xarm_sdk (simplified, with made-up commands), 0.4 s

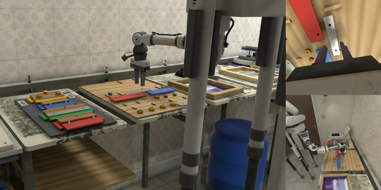R 822 -154 65, 0 -1 -100, 100 0 0, 43. Base. Camera -467 753 478, 78 -56 -29, -58 -82 3
arm.set_servo_cartesian([821.9, -154.4, 65.2, 179.9, 0.4, 89.8])
arm.set_gripper_position(331)
base.move(0.0, 0.0, 0.0)

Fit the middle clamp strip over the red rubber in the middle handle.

arm.set_servo_cartesian([821.9, -154.5, 62.2, 179.7, 0.0, 89.3])
